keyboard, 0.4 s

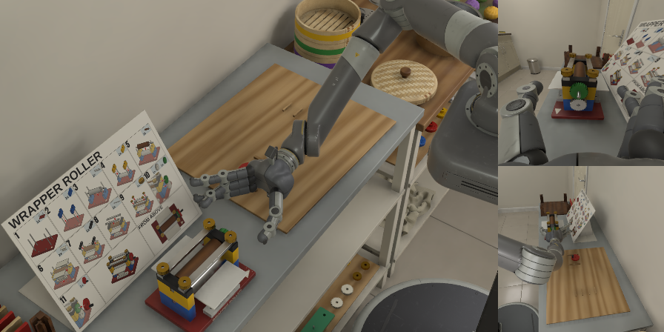R -50 1271 1088, -61 11 -79, -79 0 61, 141, tips 0 -84 177, 30 122 160, 0 80 179, -30 121 160. Base. Camera 1397, -1 71 70, 100 2 0

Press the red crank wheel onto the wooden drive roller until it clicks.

> d4 f1 w37 i11 l8 x26 thumb 0 9 0 middle 0 -15 0
